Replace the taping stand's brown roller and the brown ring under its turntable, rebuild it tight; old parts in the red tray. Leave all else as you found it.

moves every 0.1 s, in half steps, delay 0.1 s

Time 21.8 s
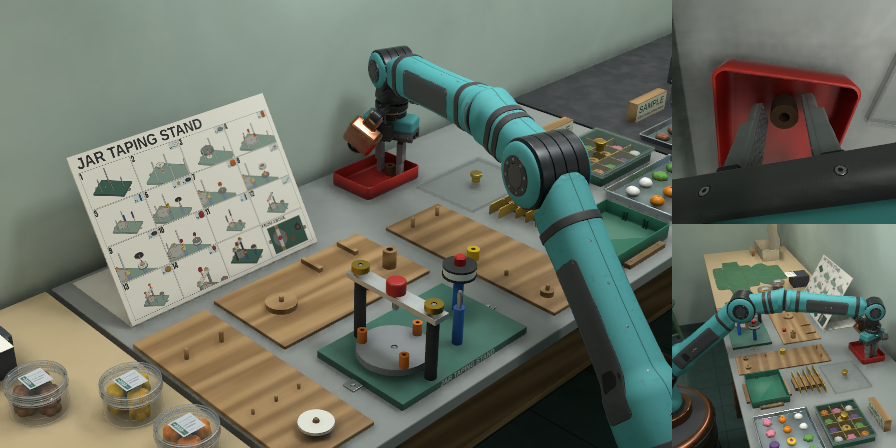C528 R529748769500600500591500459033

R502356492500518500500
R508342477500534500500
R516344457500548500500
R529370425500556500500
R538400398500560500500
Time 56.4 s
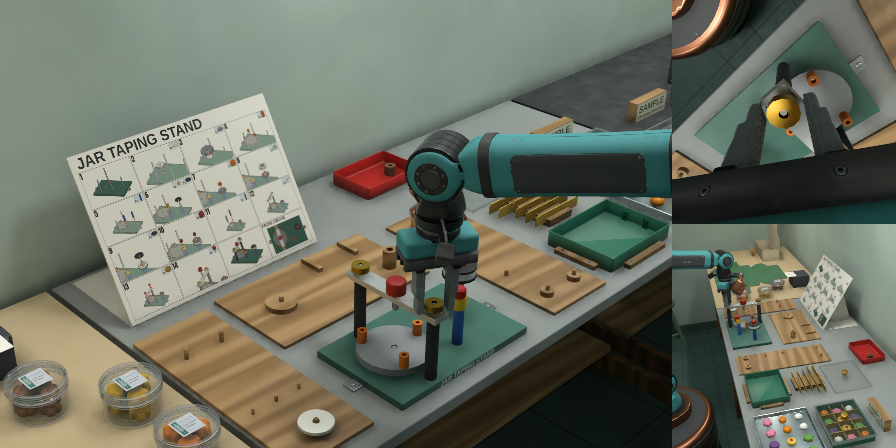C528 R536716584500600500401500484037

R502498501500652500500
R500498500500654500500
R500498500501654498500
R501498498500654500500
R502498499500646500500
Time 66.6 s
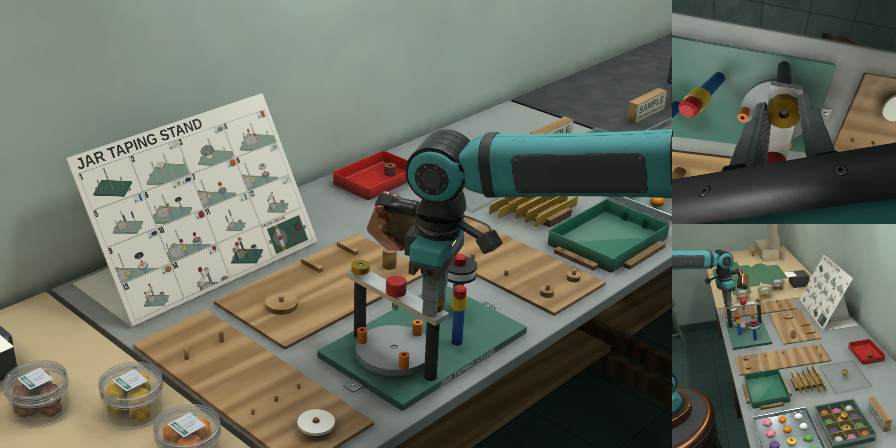C528 R536716585499600501468500405027

R502498499500354500500
R502498499500352500500
R502498499500350500500
R502498499501348498500
R502498499501346498500
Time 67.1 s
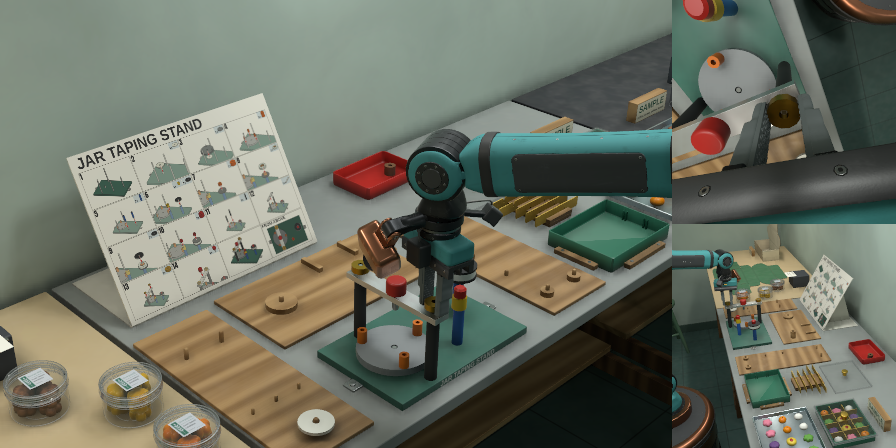C528 R536716584499600500563500422027

R502498499500346500500
R502498499500346500500
R502498499500346500500
R502498499500346500500
R502498499500370500500
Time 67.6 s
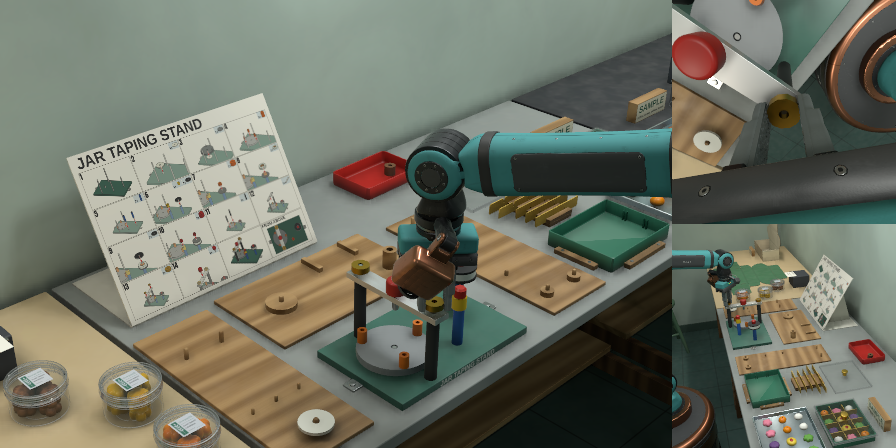C528 R536715584500600499599500515027

R502498499500414500500
hold
hold
hold
hold
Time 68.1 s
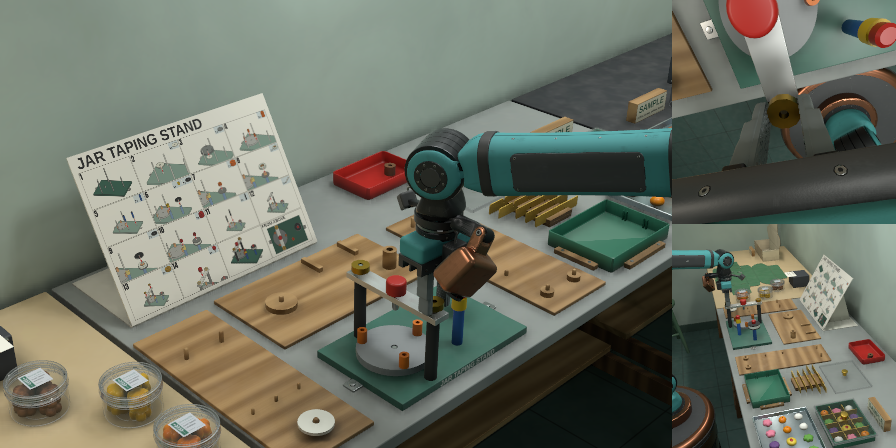C528 R536715584500600499574500567027

hold
R502498499500500500510
hold
hold
R500498500
R500498500500526500500
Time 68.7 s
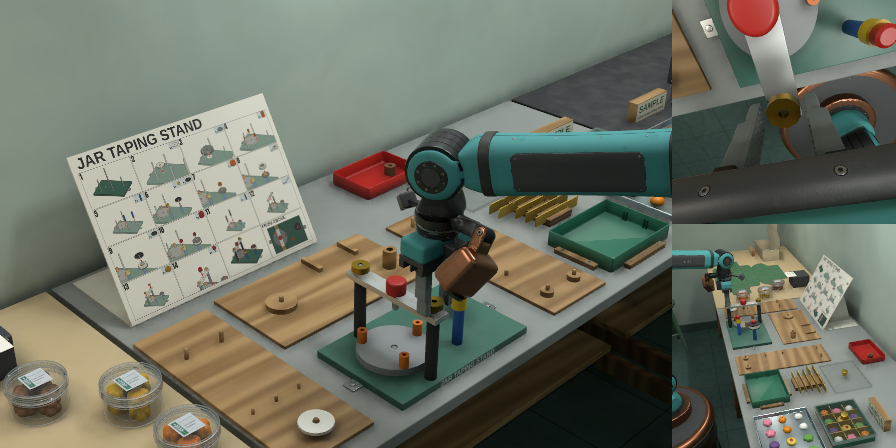C528 R536715584500600499574500567037

R500498500500570500500
R501498498500612500500
R502498499500638500500
R502498499500650500500
R502498499500654500500
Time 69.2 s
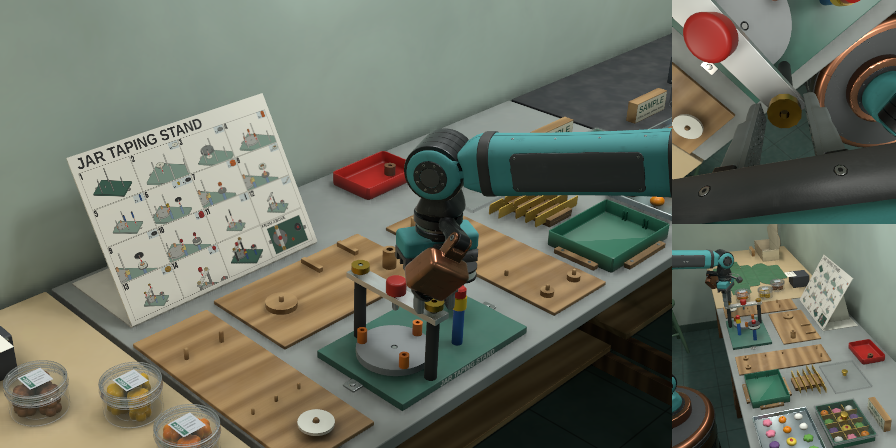C528 R536715584500600499599500516037

R502498501500654500500
R500498500500654500500
R500498500500652500500
R501498498500650500500
R502498499502648501500
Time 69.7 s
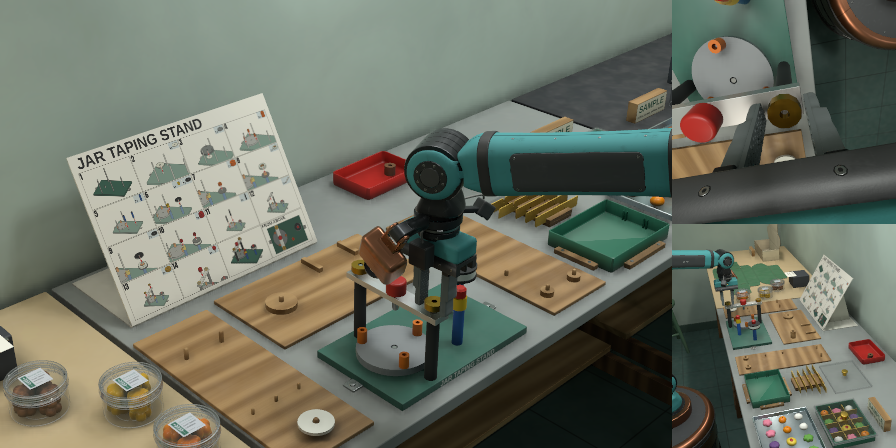C528 R536715585500600499564499423037

R502498499502648501500
R502498499502648501500
R502498499500648500500
R502498499500646500500
R502498499500646500500
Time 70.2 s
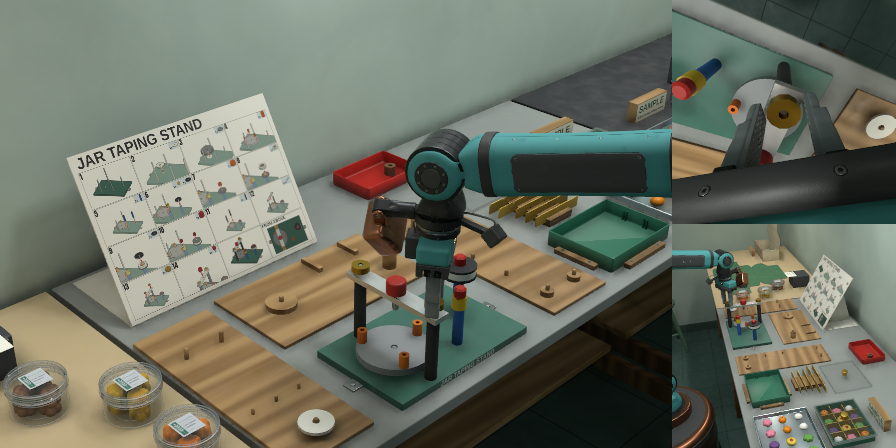C528 R536715584500600500469500405037

R500498500500646500500
R500498500500646500500
R500498500500648500500
R502498499500650500500
R502498499500652500500
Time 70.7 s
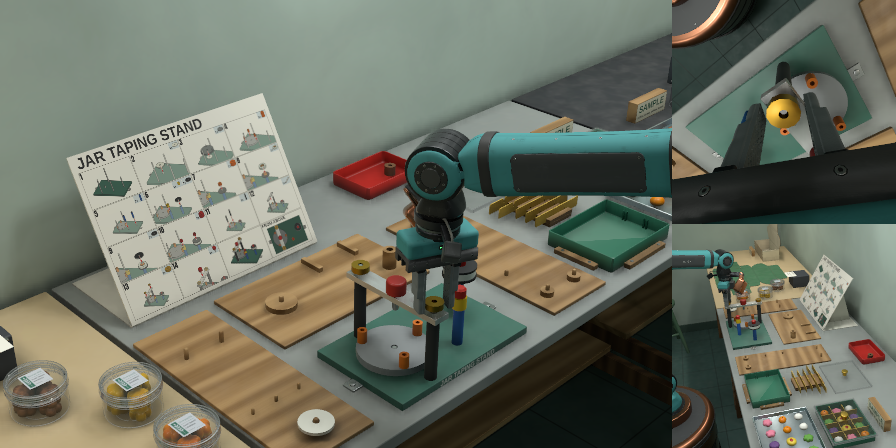C528 R536715585500600500403500474037

R502498499501652498500
R501498498501646498500
R501498498501606498500
R502498499500562500500
hold
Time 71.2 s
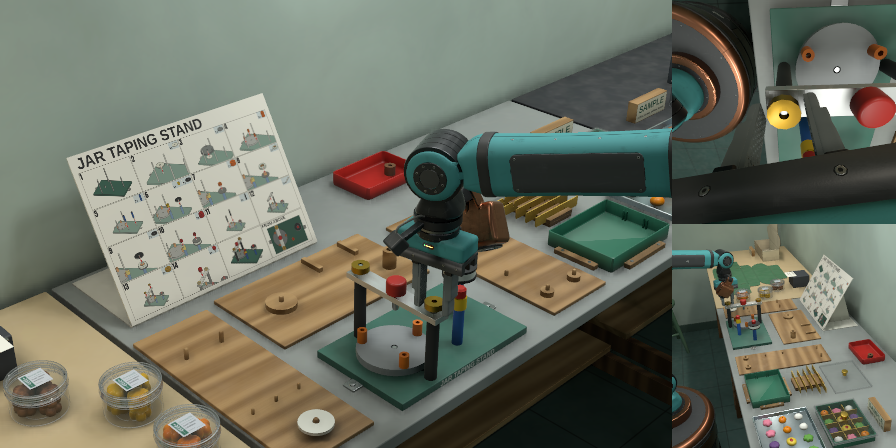C528 R536715584500600500421500562037

R502498501500508500463
hold
hold
hold
R501498498500492500500
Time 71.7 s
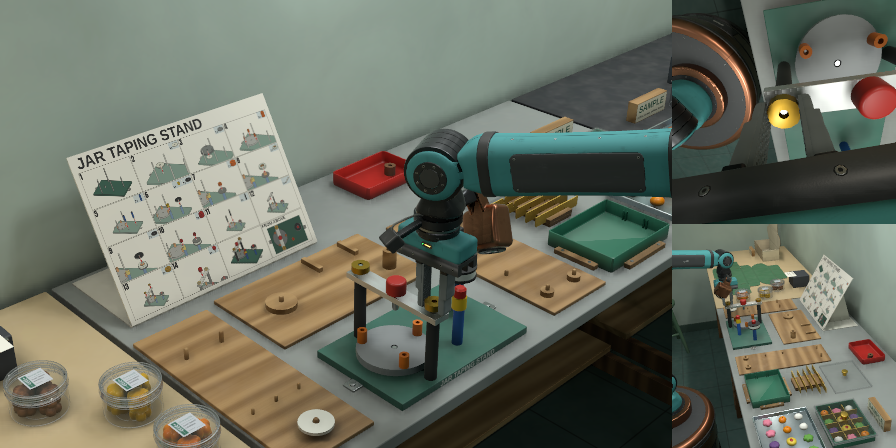C528 R536715585501600500426500567027

R501498498500454500500
R501496498500408500500
R501496498500372500500
R501496498500356500500
R501496498500352500500
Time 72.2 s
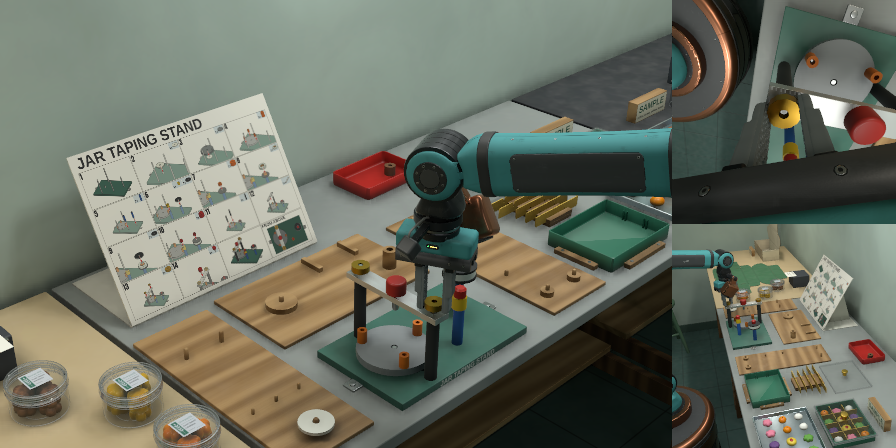C528 R536715585500600500403500526027

R501496498500350500500
R502496499500352500500
R502496499500352500500
R502496499500354500500
R501494498500354500500
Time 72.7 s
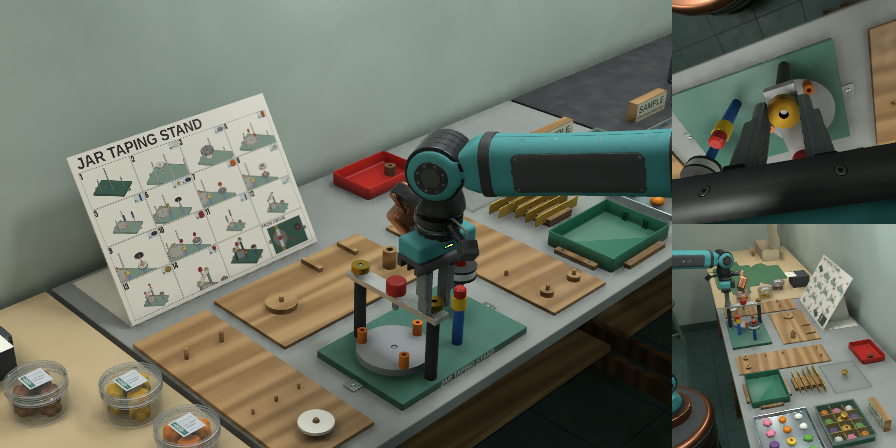C528 R536715585500600501420500440027

R501494498500354500500
R501494498500352500500
R502494499500352500500
R502494499500352500500
R502494499500352500500
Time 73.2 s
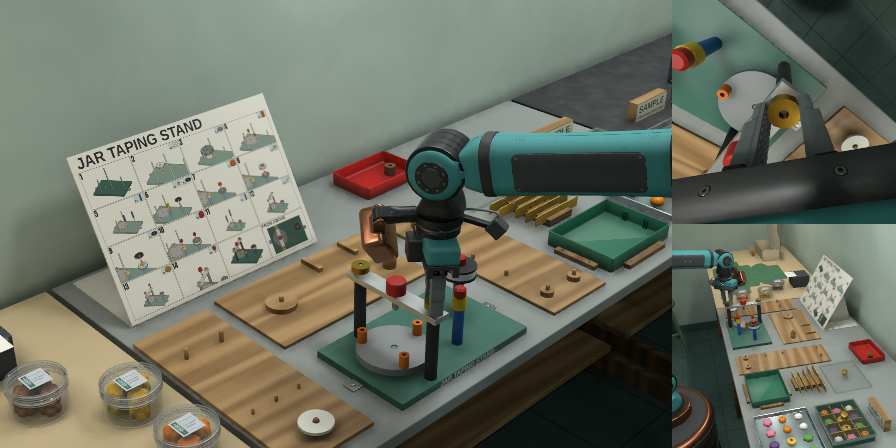C528 R536715585500600500508500400027

R502494499500350500500
R502494499500348500500
R502492499500346500500
R502492499500346500500
R502492499500346500500
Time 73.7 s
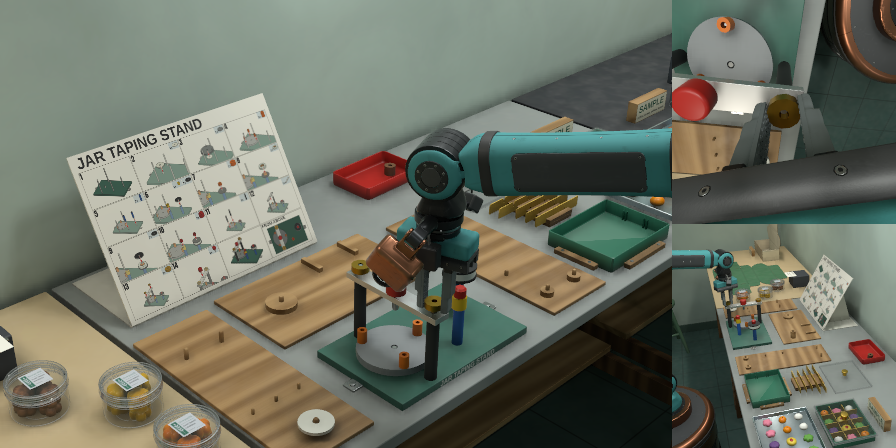C528 R536715584500600500589500454027

R502492499500346500500
R500498500501346498500
R500498500501372498500
R500498500501416498500
R502498499500458500500
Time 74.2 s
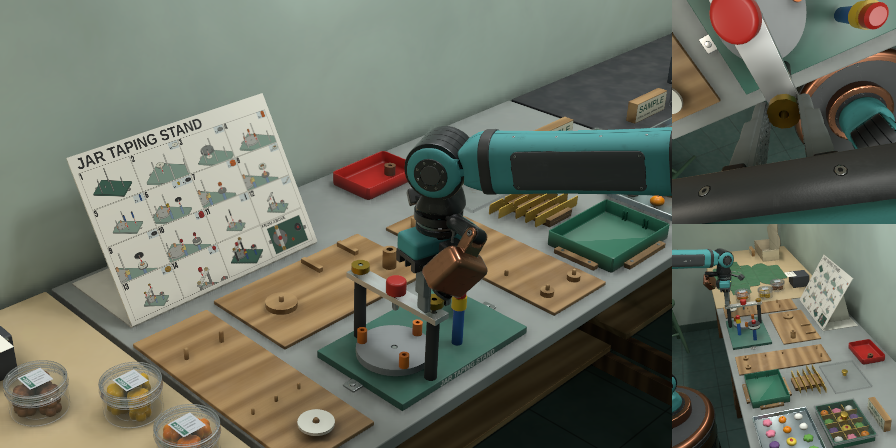C528 R536715584500600500581500558027

R502498499
hold
hold
hold
R498472506500526500500
R495450519500552500500
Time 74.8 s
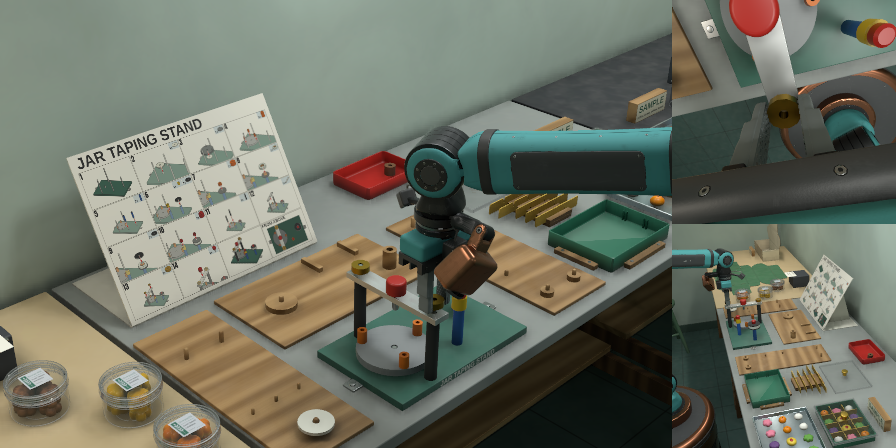C528 R536715584500600500574500567027

R484448558500584500500
R471464598500606500500
R462482631500620500500
R458492648502624501500
R456494654502626501500
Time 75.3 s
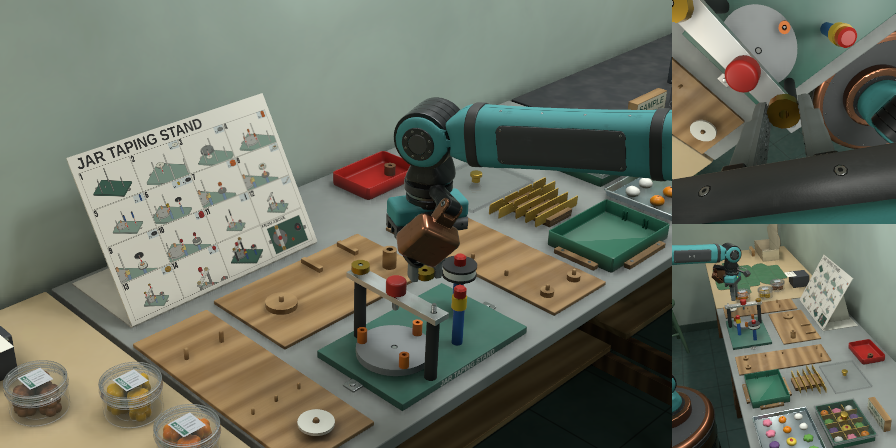C528 R532708596500600499598500520027

R456496656502626499500
R455498658502626499500
R455500658502628499500
R457510652502630501500
R461524643504634501500
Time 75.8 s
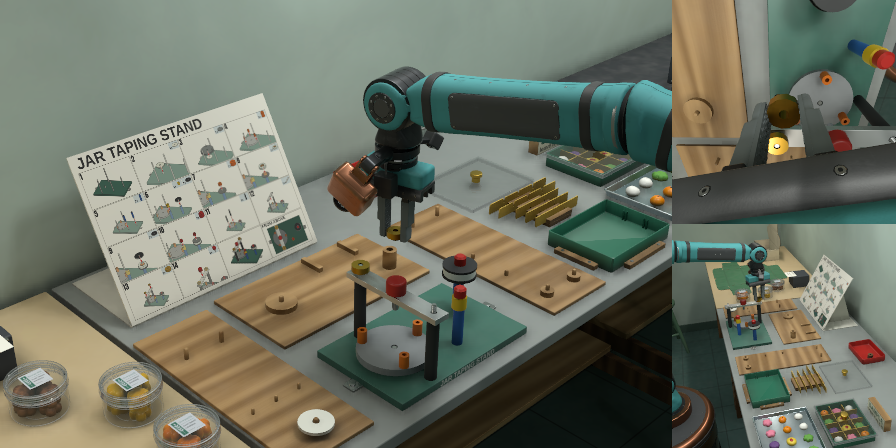C528 R523707624500600499584499446027

R467548622502636501500
R473572598502636499500
R480602567502634501500
R488622542502626499500
R494632521502594501500
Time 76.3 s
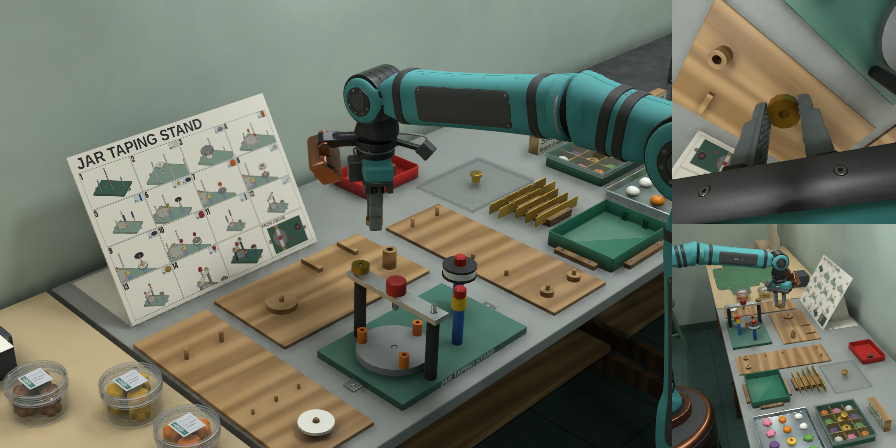C528 R515717650500600499500499400027

R498630508502556501500
R500610500
R501590498
R501566496
R501550498
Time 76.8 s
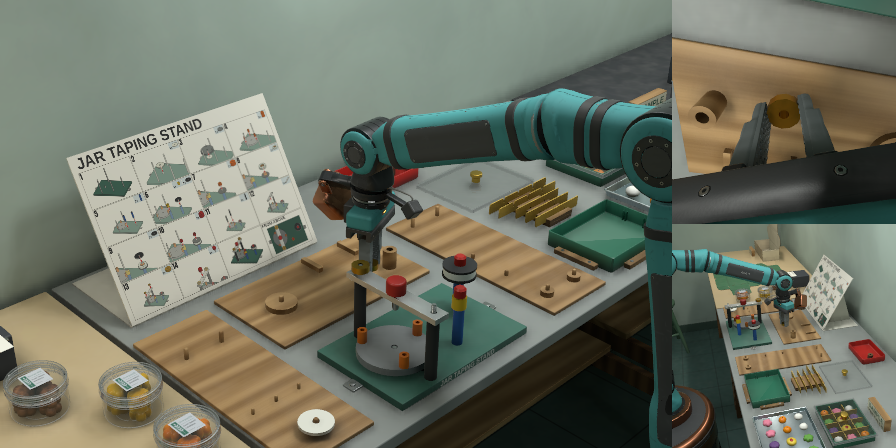C528 R514741653500600500459500409027

hold
R501514498
hold
hold
hold
